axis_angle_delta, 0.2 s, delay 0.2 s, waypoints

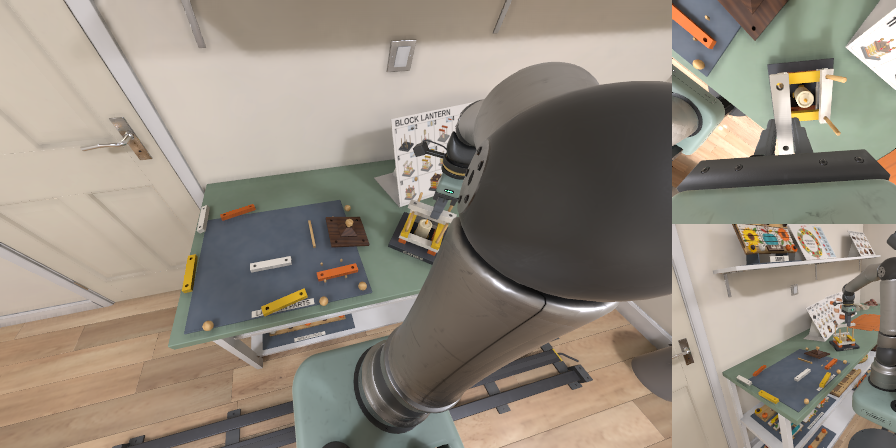R 343 -207 180, 0 1 -100, 75 -66 0, 21. Base. Camera 8 132 588, 64 -15 -75, -22 -98 0

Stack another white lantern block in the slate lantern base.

position: -0.2 -0.3 -0.7; rotation: -0.87 0.41 0.26 0.4; gripper: 0.0
